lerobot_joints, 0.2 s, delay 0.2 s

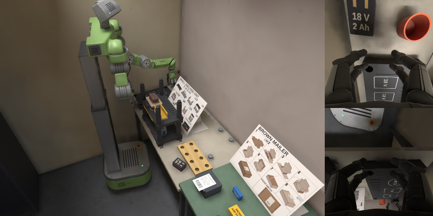R joints -90 -20 56 48 11 -95 19, 156 189 790, 30 7 -95, -22 98 0, 54, tips 19 -35 146, 18 35 146, -18 36 146, -18 -35 146. L joints 21 25 24 31 151 95 -126, 565 382 796, 0 0 -100, 22 -98 0, 55, tips 18 36 147, 18 -35 147, -18 -35 147, -18 35 147. Torso joints 788. Base. Camera 99 -1495 2022, 15 77 -62, 98 -21 -3
{"right_j1.pos": -90.2, "right_j2.pos": -20.4, "right_j3.pos": 55.9, "right_j4.pos": 47.8, "right_j5.pos": 10.7, "right_j6.pos": -95.2, "right_j7.pos": 19.0, "right_grip.pos": 43, "right_thumb_x.pos": 18.5, "right_thumb_y.pos": -35.2, "right_thumb_z.pos": 146.5, "right_index_x.pos": 18.4, "right_index_y.pos": 35.1, "right_index_z.pos": 146.1, "right_middle_x.pos": -18.4, "right_middle_y.pos": 35.8, "right_middle_z.pos": 146.4, "right_ring_x.pos": -18.4, "right_ring_y.pos": -35.2, "right_ring_z.pos": 146.4, "left_j1.pos": 20.6, "left_j2.pos": 25.3, "left_j3.pos": 23.7, "left_j4.pos": 30.6, "left_j5.pos": 151.0, "left_j6.pos": 95.1, "left_j7.pos": -126.5, "left_grip.pos": 43, "left_thumb_x.pos": 18.3, "left_thumb_y.pos": 35.8, "left_thumb_z.pos": 146.8, "left_index_x.pos": 18.4, "left_index_y.pos": -35.0, "left_index_z.pos": 146.7, "left_middle_x.pos": -18.4, "left_middle_y.pos": -34.7, "left_middle_z.pos": 146.9, "left_ring_x.pos": -18.4, "left_ring_y.pos": 34.9, "left_ring_z.pos": 146.6, "t1.pos": 788.1, "forward.pos": 0.0, "left.pos": 0.0, "turn_left.pos": 0.0}

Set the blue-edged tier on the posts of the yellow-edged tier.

{"right_j1.pos": -90.2, "right_j2.pos": -18.4, "right_j3.pos": 53.3, "right_j4.pos": 46.1, "right_j5.pos": 9.3, "right_j6.pos": -92.4, "right_j7.pos": 18.5, "right_grip.pos": 43, "right_thumb_x.pos": 18.5, "right_thumb_y.pos": -34.6, "right_thumb_z.pos": 146.5, "right_index_x.pos": 18.4, "right_index_y.pos": 34.9, "right_index_z.pos": 146.2, "right_middle_x.pos": -18.4, "right_middle_y.pos": 35.9, "right_middle_z.pos": 146.3, "right_ring_x.pos": -18.4, "right_ring_y.pos": -34.9, "right_ring_z.pos": 146.4, "left_j1.pos": 20.7, "left_j2.pos": 28.5, "left_j3.pos": 19.2, "left_j4.pos": 28.5, "left_j5.pos": 153.2, "left_j6.pos": 90.9, "left_j7.pos": -125.0, "left_grip.pos": 44, "left_thumb_x.pos": 18.3, "left_thumb_y.pos": 35.6, "left_thumb_z.pos": 146.8, "left_index_x.pos": 18.4, "left_index_y.pos": -35.6, "left_index_z.pos": 146.7, "left_middle_x.pos": -18.4, "left_middle_y.pos": -35.3, "left_middle_z.pos": 146.9, "left_ring_x.pos": -18.4, "left_ring_y.pos": 34.9, "left_ring_z.pos": 146.5, "t1.pos": 788.0, "forward.pos": 0.0, "left.pos": 0.0, "turn_left.pos": 0.0}
